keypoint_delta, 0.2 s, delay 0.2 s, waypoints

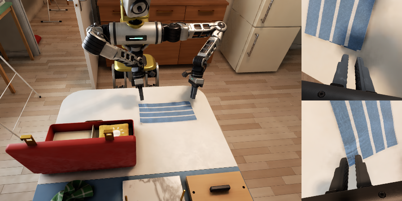R -25 796 870, 17 89 -43, 3 -44 -90, 14. L 280 800 897, -8 91 -41, -16 39 91, 14. Base. Camera 841, 2 68 73, 100 -3 0

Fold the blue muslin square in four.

R500461486497511544500519531 L528458476492509550491519537 B500500500
